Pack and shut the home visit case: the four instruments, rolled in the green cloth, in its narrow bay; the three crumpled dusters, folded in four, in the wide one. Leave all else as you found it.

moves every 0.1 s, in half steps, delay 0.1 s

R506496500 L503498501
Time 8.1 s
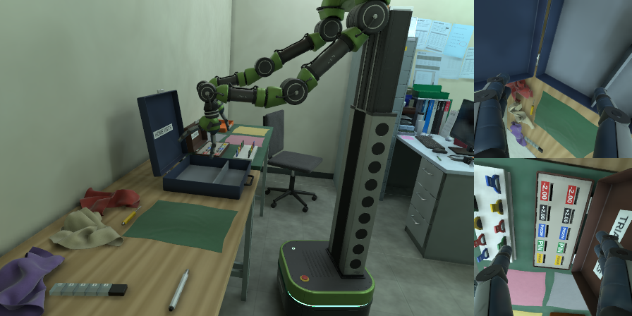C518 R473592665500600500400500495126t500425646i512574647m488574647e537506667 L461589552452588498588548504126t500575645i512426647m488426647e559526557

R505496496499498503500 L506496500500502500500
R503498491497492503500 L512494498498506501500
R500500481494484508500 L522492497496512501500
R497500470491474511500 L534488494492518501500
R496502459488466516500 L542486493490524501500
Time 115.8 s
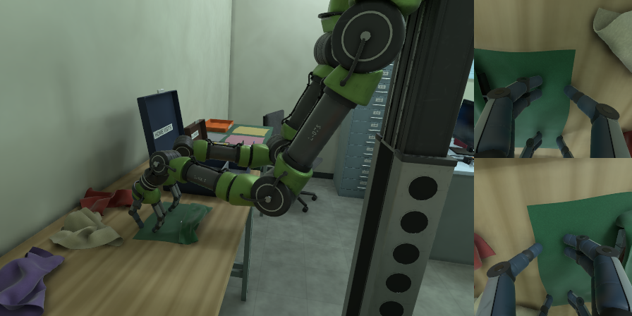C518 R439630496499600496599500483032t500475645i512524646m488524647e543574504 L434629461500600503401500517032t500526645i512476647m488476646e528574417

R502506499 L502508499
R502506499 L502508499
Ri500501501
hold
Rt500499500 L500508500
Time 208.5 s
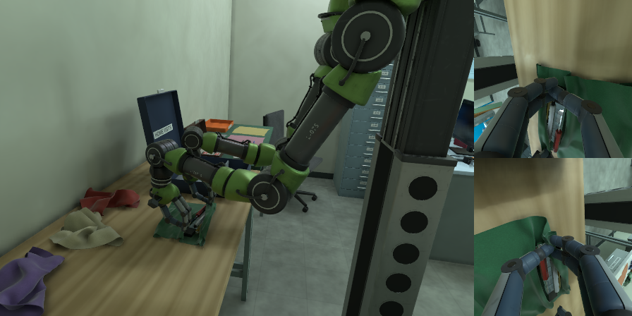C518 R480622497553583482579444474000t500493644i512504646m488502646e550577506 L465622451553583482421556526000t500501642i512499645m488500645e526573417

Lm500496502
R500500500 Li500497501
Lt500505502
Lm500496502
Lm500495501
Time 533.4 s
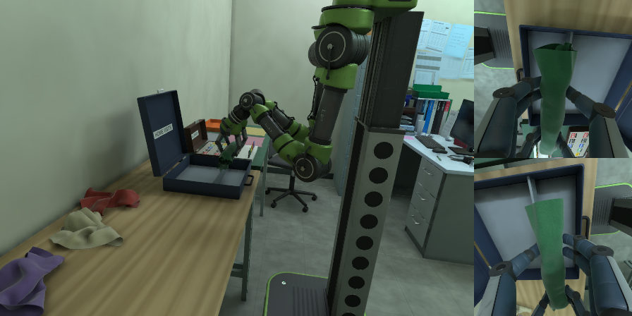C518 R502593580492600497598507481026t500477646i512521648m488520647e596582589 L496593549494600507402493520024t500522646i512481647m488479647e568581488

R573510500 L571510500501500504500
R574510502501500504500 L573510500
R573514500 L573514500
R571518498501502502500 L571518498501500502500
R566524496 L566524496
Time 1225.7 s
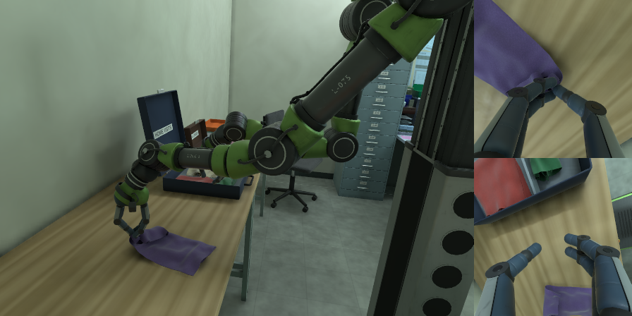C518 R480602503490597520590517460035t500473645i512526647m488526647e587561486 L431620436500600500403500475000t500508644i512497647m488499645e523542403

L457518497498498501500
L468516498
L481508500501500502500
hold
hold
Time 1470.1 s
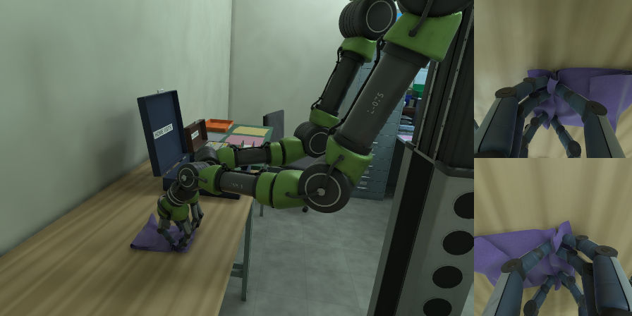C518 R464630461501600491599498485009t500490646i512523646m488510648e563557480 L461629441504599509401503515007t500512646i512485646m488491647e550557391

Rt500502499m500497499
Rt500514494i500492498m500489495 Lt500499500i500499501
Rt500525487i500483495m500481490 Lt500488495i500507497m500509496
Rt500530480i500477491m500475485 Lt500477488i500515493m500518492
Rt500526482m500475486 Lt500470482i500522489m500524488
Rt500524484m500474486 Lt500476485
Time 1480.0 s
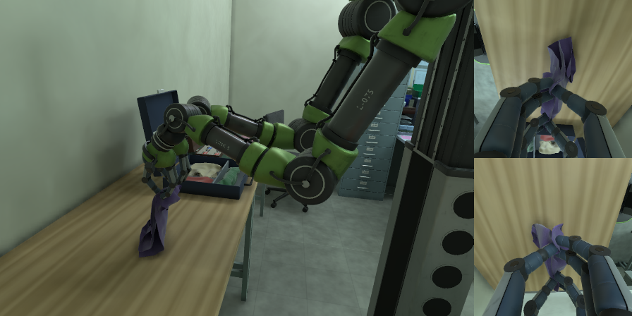C518 R454588463496600491599502484000t500499642i512512644m488508647e556554480 L450588442499600510401498515000t500507643i512492644m488495645e542554395

R502438499501500502500 L502438499501500502500
R512442498501500502500 L512442498501500504500
R522444495 L522444495
R528446495501500502500 L528446495
R532446494501500502500 L532446494501500502500
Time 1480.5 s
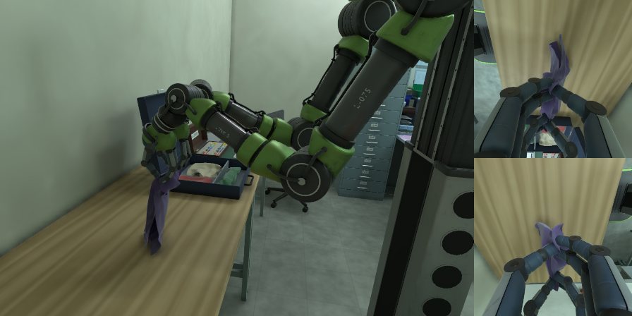C518 R455578462495599491599503485000t500499642i512512644m488508647e555553480 L451578442498599510401496515000t500507643i512492644m488495645e542553395

R532446496501500502500 L532446496
R532446496501500502500 L532446496
R532446496501500502500 L532446496499500503500
R532448496501500502500 L532448494
R530450495501500502500 L530450495
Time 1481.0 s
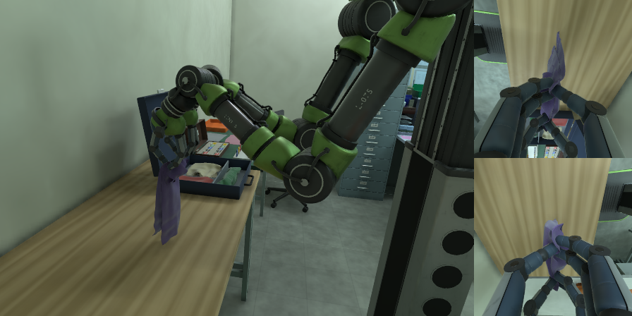C518 R461567462493599491599505485000t500499642i512512644m488508647e556554479 L457567441496599510401495515000t500507643i512492644m488495645e543554395

R528456495 L528456495501500502500
R522466495 L522466497
R516476497 L516476497
R508486499500500500500
hold
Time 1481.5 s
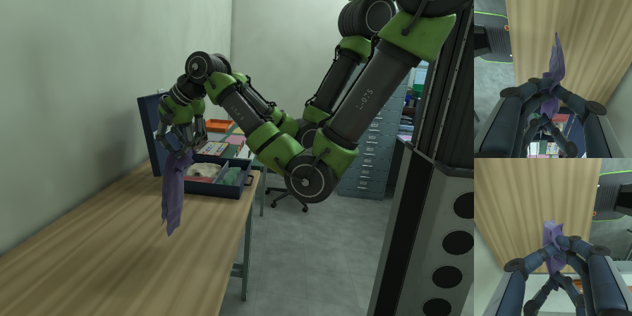C518 R465560461492599491599506485000t500499642i512512644m488508647e557554478 L462560440495599511401493515000t500507643i512492644m488495645e544554396

R502496499
hold
hold
hold
hold
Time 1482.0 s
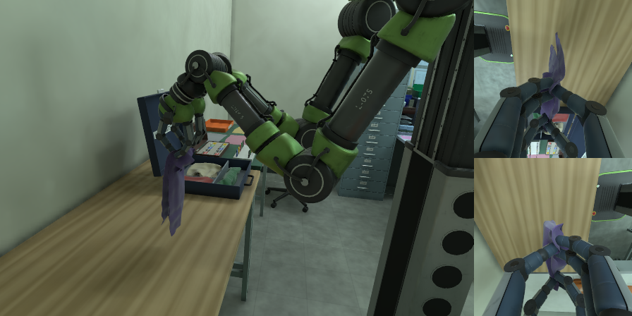C518 R465559461492599491599506485000t500499642i512512644m488508647e557554478 L462559440495599510401494515000t500507643i512492644m488495645e544554396

hold
hold
hold
hold
hold
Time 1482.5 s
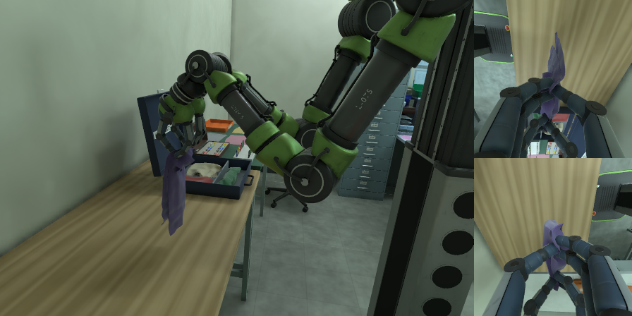C518 R465559461492599491599506485000t500499642i512512644m488508647e557554478 L462559440495599510401494515000t500507643i512492644m488495645e544554396

hold
hold
hold
hold
hold
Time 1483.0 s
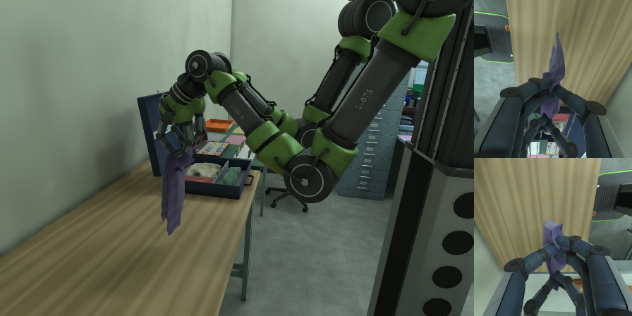C518 R465559461492599491599506485000t500499642i512512644m488508647e557554478 L462559440495599511401494515000t500507643i512492644m488495645e544554396

hold
hold
hold
hold
hold
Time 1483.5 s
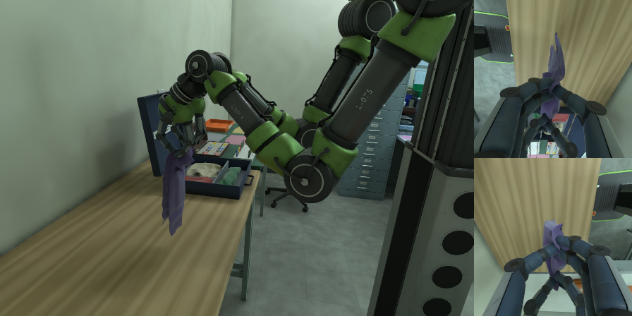C518 R465559461492599491599506485000t500499642i512512644m488508647e557554478 L462559440495599511401494515000t500507643i512492644m488495645e544554396

hold
hold
hold
hold
hold
hold
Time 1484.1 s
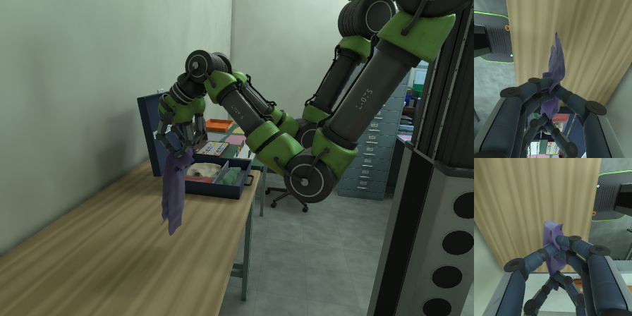C518 R465559461492599491599506485000t500499642i512512644m488508647e557554478 L462559440495599511401494515000t500507643i512492644m488495645e544554396

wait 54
R510500499 L510500499
R518502498501500502500 L518502496
R534506495 L534508494
R548508493 L548512491501500502500
R564512490501500502500 L564516490
R574514489501500504500 L574520489499500504500
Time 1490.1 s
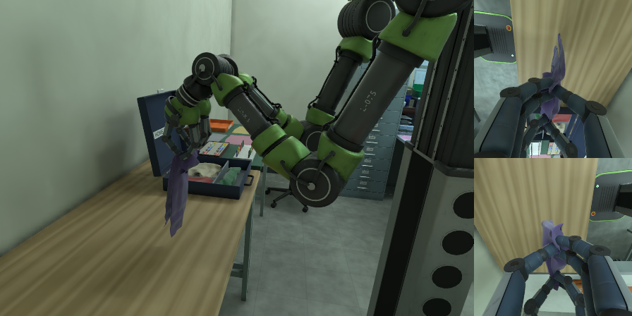C518 R470560460492599492599507485000t500499642i512512644m488508647e560555479 L467561439495599511401493515000t500507643i512492644m488495645e547556394

R580516487 L580522487
R582516487499500504500 L582524487501500504500
R582516487 L582524487501500504500
R582516487501500502500 L582524487
R582516487501500502500 L582524487
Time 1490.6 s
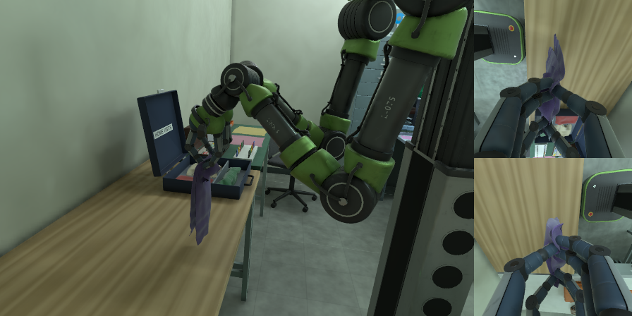C518 R486564457489599492598510485000t500499642i512512644m488508647e575560481 L482566437492599511402490515000t500507643i512492644m488495645e561560387

R580516489 L582524487501500502500
R579518490 L580524487
R577518490 L577524486
R574520489 L574522487
R572522488499500498500 L570524488499500498500
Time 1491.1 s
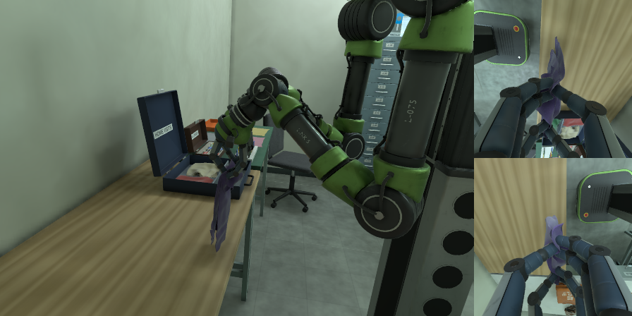C518 R503568455488599492598511484000t500499642i512512644m488508647e593561487 L500571434490599512402489515000t500507643i512492644m488495645e578561375

R570524488 L568524489499500496500
R566526490499500496500 L566524490
R562528491 L562528491499502496500
R554532493501500496500 L556532491499500496500
R546536494501500496500 L546538492
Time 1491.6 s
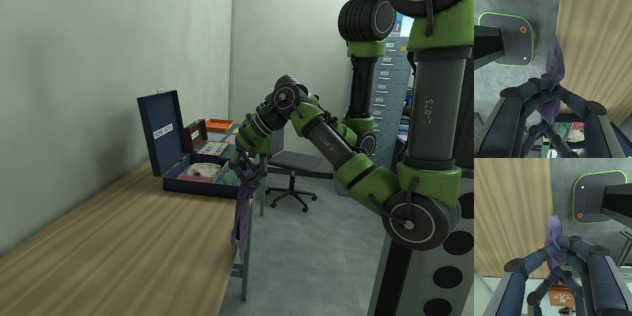C518 R515572453489599492598510484000t500499642i512512644m488508647e602561492 L511576432492599511402491515000t500507643i512492644m488495645e584560367

R536540495 L536542495499500496500
R528546495 L528546495
R522550497499500498500 L522548497
R516552497 L516552497
R512554498 L511554496
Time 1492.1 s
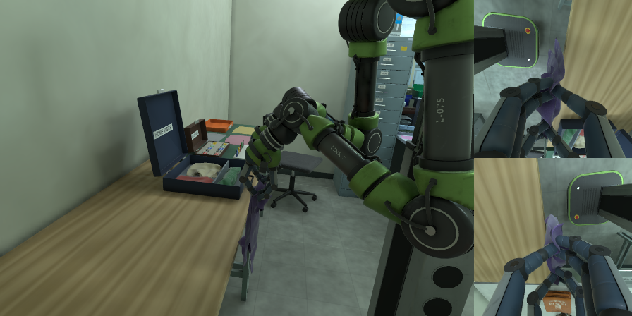C518 R521581452491599492598508484000t500499642i512512644m488508647e610559498 L518585431494599510401493515000t500507643i512492644m488495645e589559360

R506556500499500503500 L508556498501500502500
R503558501499500504500 L504558499501500504500
R498556501 L498556501502500506500
R494554502502500506500 L494554502
R490550501 L490550501502500506500
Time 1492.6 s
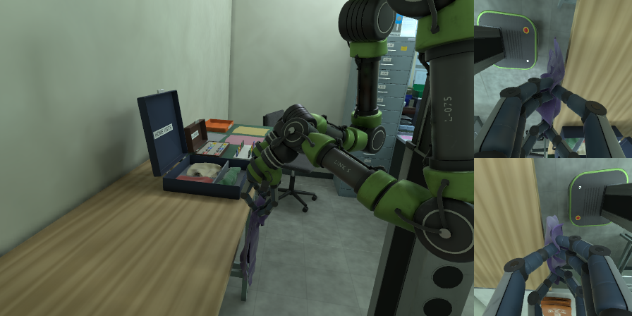C518 R522593452490599492598509484000t500499642i512512644m488508647e614558501 L518596431493599511402491515000t500507643i512492644m488495645e592557356

R484548503502500506500 L487548500
R480542504 L484544501501500504500
R478540505499500504500 L480540502501500504500
R474536504 L476536503
R470532505 L474530504
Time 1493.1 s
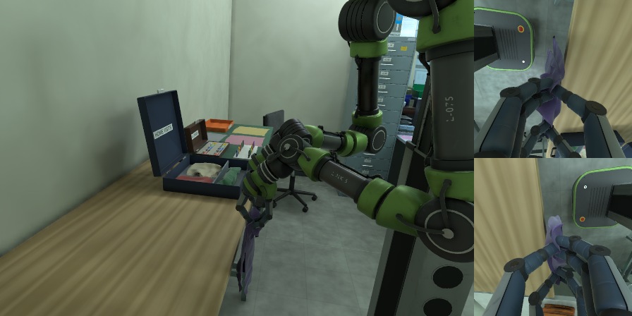C518 R518602453487599492598512484000t500499642i512512644m488508647e615558501 L515605432490599512402488515000t500507643i512492644m488495645e593557356

R464524505 L468524504
R462520506 L464518505500500500500
R458516507499500498500 L460516506499500498500
R460514506 L462512506
R470508505 L472508505499500498500
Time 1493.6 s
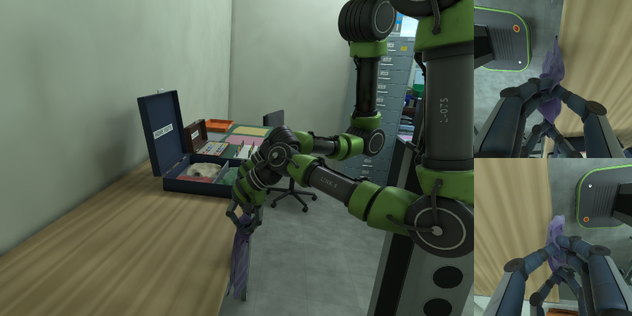C518 R511607454487599492598511484000t500499642i512512644m488508647e611559497 L508610433490599511402489515000t500507643i512492644m488495645e591559361

R484504503
R494500502500500500500
L502498499
hold
hold
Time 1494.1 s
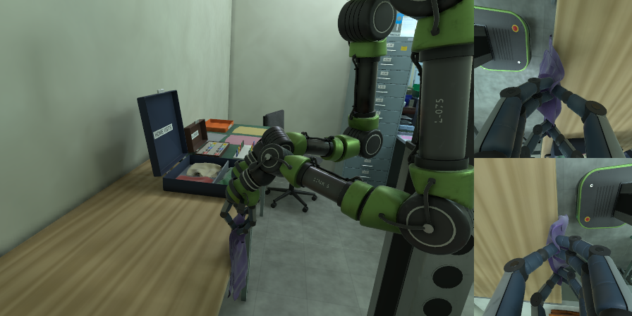C518 R507608454488599492598511484000t500499642i512512644m488508647e609560494 L505611433491599511402489515000t500507643i512492644m488495645e589559364

hold
R488504502 L488504502499500498500
R474508504501500497500 L474506504
R460510506501500496500 L462510506499500496500
R452512509 L456510508499500496500
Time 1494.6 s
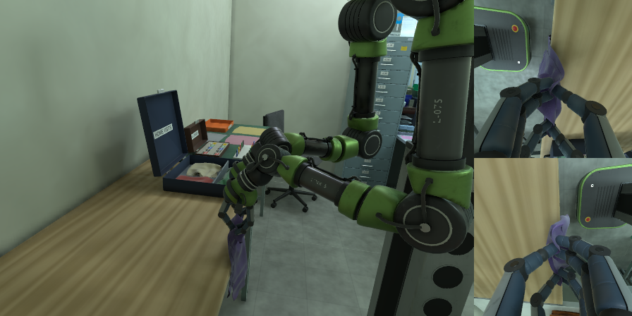C518 R505609455488599492598510485000t500499642i512512644m488508647e607560494 L503612434492599511402490515000t500507643i512492644m488495645e588560365

R448512508499500496500 L452510507499500496500
R446510509499500496500 L450508508
R446508509 L448506508499500498500
R444508509499500496500 L448506508499500498500
R444508509 L446504509499500496500
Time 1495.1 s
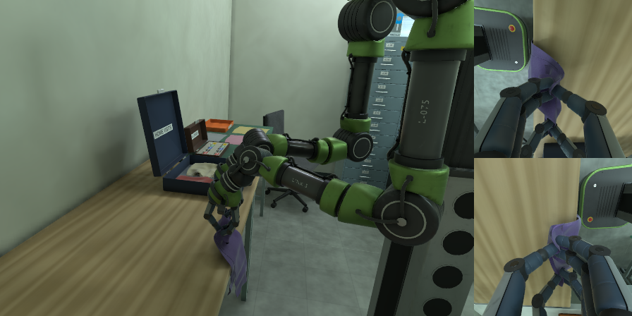C518 R494611456492599491599507485000t500499642i512512644m488508647e598561489 L493614435495599510401493515000t500507643i512492644m488495645e582561372

R444508509499500496500 L446506507
R444508509 L444506507499500496500
R442508510501500497500 L446506509
R442508510501500497500 L446504509499500498500
R442508510 L446504509501500497500
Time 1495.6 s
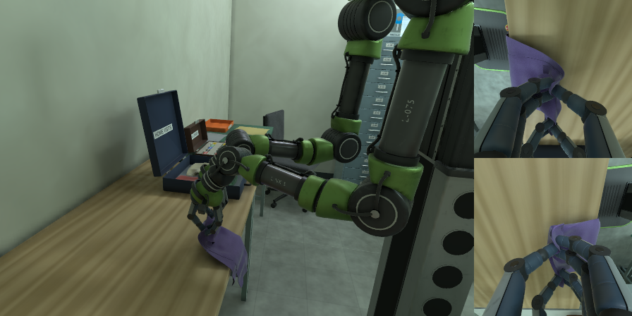C518 R482614458494599491599504485000t500499642i512512644m488508647e587561485 L482615437497599510401496515000t500507643i512492644m488495645e573561379

R444506509499500498500 L444504507
R444506509499500498500 L444504507499500498500
R442504510499500498500 L442502510499500498500
R442502510499500498500 L442502510
R442502510 L442502510499500498500
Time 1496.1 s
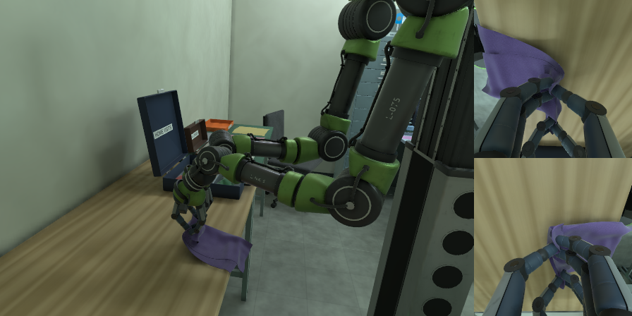C518 R471615460496600491599502485000t500499642i512512644m488508647e576560482 L470616439499600510401498515000t500507643i512492644m488495645e563560385

R442502510499500498500 L444502507i500518491
R442502510 L444500507499500498500
R442502510 L444500507
R442502510499500498500 L442500508
R442502510 L444502509499500498500
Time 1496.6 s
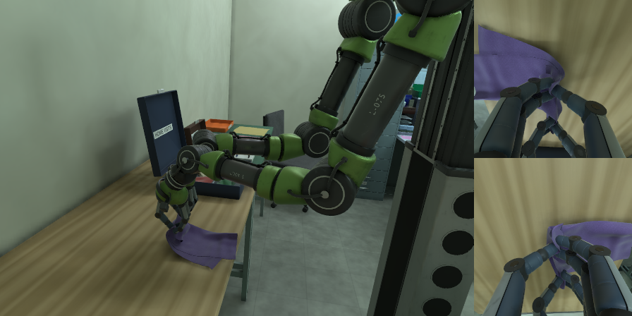C518 R459616462498600491599501485000t500499642i512512644m488508647e564557481 L458617441501600510401499515000t500507643i512492644m488495645e552558390

R444504509 L446504509
R446504509 L448504508
R450506508501500502500 L450506508501500502500
R454508508501500504500 L452506507501500504500
R456510508 L454508506
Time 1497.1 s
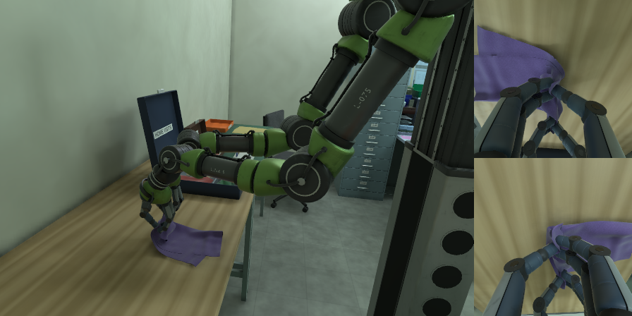C518 R447617464498600490599500485000t500499642i512512644m488508647e552552480 L447618443502600510401500515000t500507643i512492644m488495645e541553395

R456512508501500504500 L456510508500500506500
R456512508501500504500 L458510507
R458512507502500506500 L458510507500500506500
R460512506500500506500 L458510507502500506500
R460512506500500506500 L460512506502500506500
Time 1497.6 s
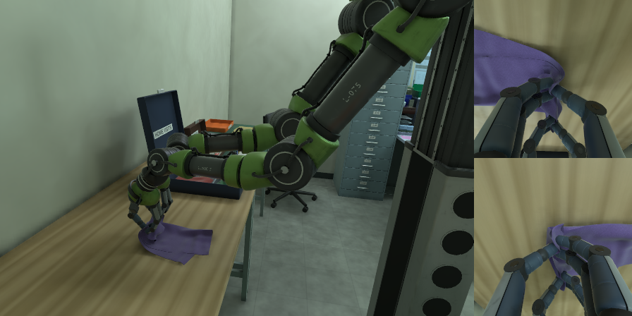C518 R438620465496600491599503485000t500499642i512512644m488508647e542547479 L437621444499600510401497515000t500507643i512492644m488495645e533549398

R464512505500500506500 L464512505502500506500
R468514506502500506500 L468512504502500506500
R472514505502500506500 L473514502500500506500
R477514505502500506500 L476512503500500506500
R480512504500500506500 L482512502500500506500
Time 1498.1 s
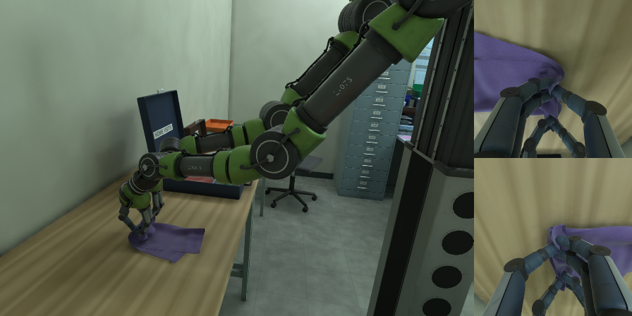C518 R430624467492599492599506485000t500499642i512512644m488508647e534541479 L430624445495599510401494515000t500507643i512492644m488495645e526544401

R484510503500500506500 L484508503502500506500
R489508504 L488508502502500506500
R494504502501500504500 L492504501
R498502501
L500500500
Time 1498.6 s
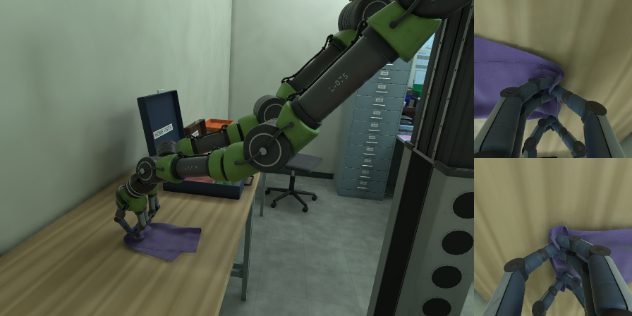C518 R427626467489599492598510485000t500499642i512512644m488508647e529536479 L427626446492599511402490515000t500507643i512492644m488495645e522541402

L502498499
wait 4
R504496501
hold
hold
R504496501
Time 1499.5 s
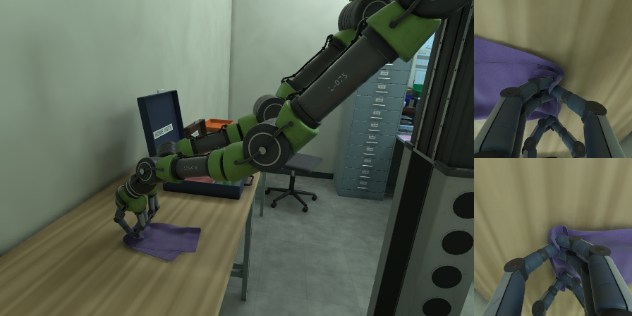C518 R427626467489599492598510485000t500499642i512512644m488508647e529536479 L426626446492599511402490515000t500507643i512492644m488495645e522541402

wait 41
Rt500519488i500489495m500477488 Lt500479487i500515492m500518490
Rt500502497i500499499m500493495 Lt500493495i500504497m500504496
Rt500480503i500512502m500513499 Lt500512501i500489501m500487500
Rt500476504i500517503m500522500 Lt500520503i500482502m500480501
Rt500468504i500518503m500524501 Lt500523504i500481503m500478502
Rt500481502i500511502m500515501 Lt500514503i500488502m500486502
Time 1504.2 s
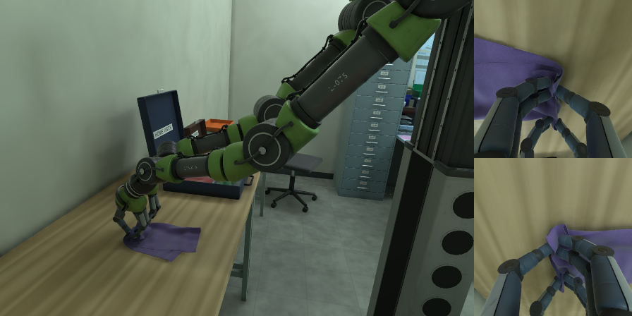C518 R427626467489599492598510485014t500486644i512520645m488516646e529537479 L426626446492599511402490515011t500514643i512485645m488487645e522541402

Rt500491500i500504500m500506500 Lt500505501i500496501m500494501
Rt500499500i500501500m500501500 Lm500499500
Lt500499500
R503494501 L502496499
L502494499
R503492501 L502492499
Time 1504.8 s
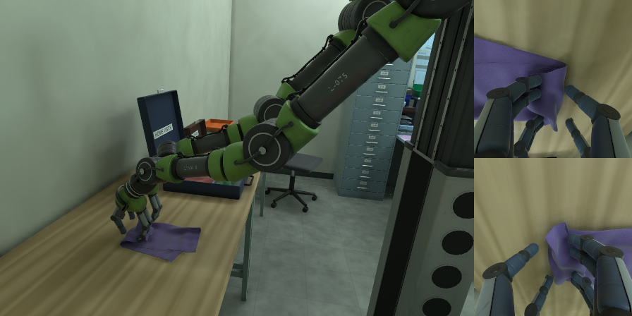C518 R427626467489599492598510485044t500469646i512530647m488530647e529537479 L426626446492599511402490515036t500527646i512474647m488474646e522541402

hold
R504492499 L502494499
R504492499 L502494499
L502492499
R503494501
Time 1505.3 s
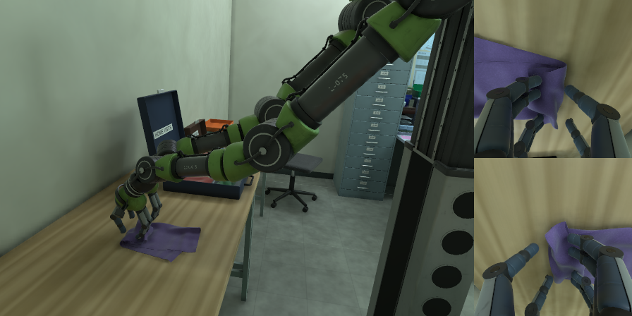C518 R427625467489599492598510485044t500469646i512530647m488530647e530537479 L426625446492599511402490515036t500527646i512474647m488474646e522541402

hold
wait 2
R504492499 L502492499
R504488499 L502488499
R504478501499500498500 L502478499499498498500
R503470501 L503472497
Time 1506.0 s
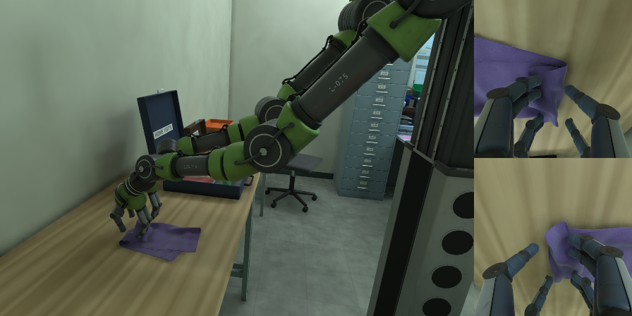C518 R427624467489599492598510485044t500469646i512530647m488530647e530538479 L426624446492599511402490515036t500527646i512474647m488474646e522541402

R505462503499500496500 L503462497499500496500
R506458505499500496500 L505458496499500496500
R515456508501502496500 L509458495499498496500
R527460512501502496500 L519464494499494496500
R545466517502504493500 L531474490499488496500
